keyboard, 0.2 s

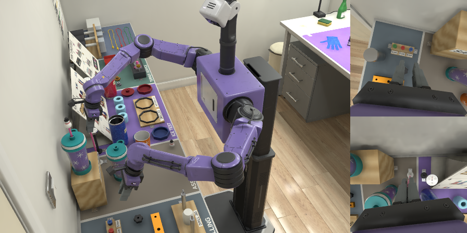R -452 996 1210, -27 96 -11, -41 0 91, 6. L -262 1035 854, -40 91 -12, -28 0 96, 24. Base. Camera 2019, -4 62 79, 100 6 0

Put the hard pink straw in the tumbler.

R> r19 x6
